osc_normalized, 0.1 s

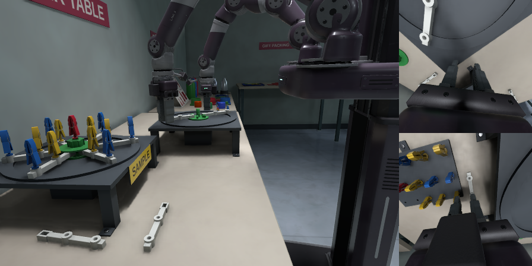R 463 -284 91, 1 -1 -100, -14 99 -1, 24. L 511 114 131, 0 0 -100, -79 62 0, 36. Base. Camera 205 831 291, 25 -93 -27, -97 -25 -3

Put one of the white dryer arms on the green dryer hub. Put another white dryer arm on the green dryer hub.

[-0.004, 0.013, -0.003, 0.028, 0.002, 0.000, 0.49, 0.000, 0.000, 0.000, 0.000, 0.000, 0.000, 0.24, 0.000, 0.000, 0.000]
